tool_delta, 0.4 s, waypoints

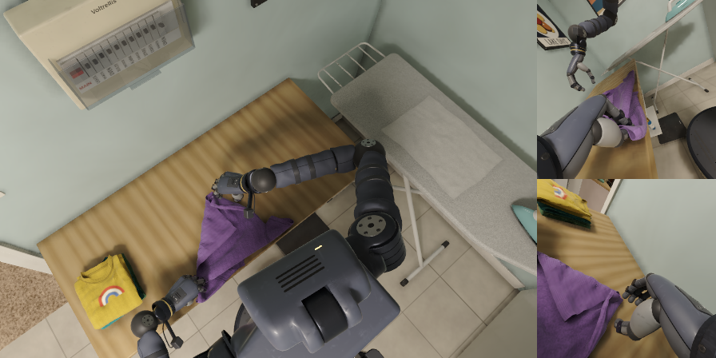R -133 1150 409, -9 100 2, -97 -9 23, 40, tips 15 19 124, 21 74 125, 4 74 125, -13 75 122, -28 77 109. L -216 1236 118, 27 94 22, -62 35 -71, 0, tips 13 -42 125, 22 -49 125, 6 -52 126, -13 -47 122, -27 -49 109. Base. Camera 1266, 0 92 38, 100 0 0

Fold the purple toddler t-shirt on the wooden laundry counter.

R506530511503503474501t500500500i500500500m500500500r500500500l500501500 L500500500t507465481i497520490m499511494r500500500l500500500 B500500500
